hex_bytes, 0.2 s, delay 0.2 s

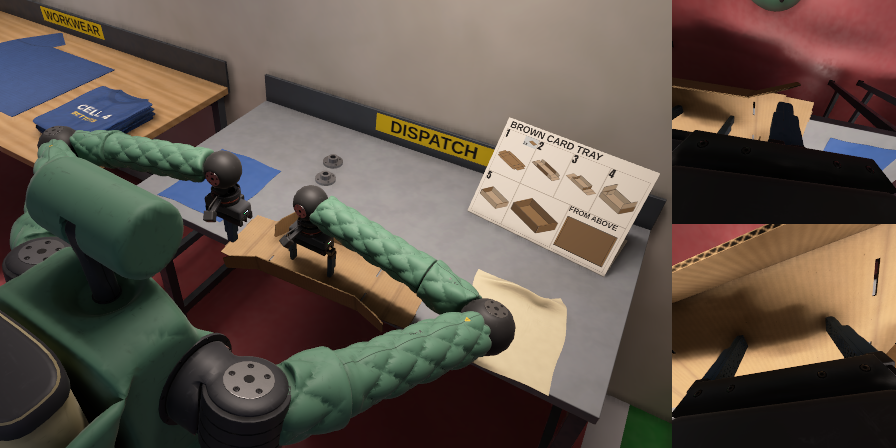R -46 1039 1036, 0 100 0, -85 0 53, 110. L -248 937 1029, 0 100 0, -85 0 53, 0. Base. Camera 1054, 1 65 76, 100 -2 0

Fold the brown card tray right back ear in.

8097FE7868008067B90008048017FB800800800FFF800800800
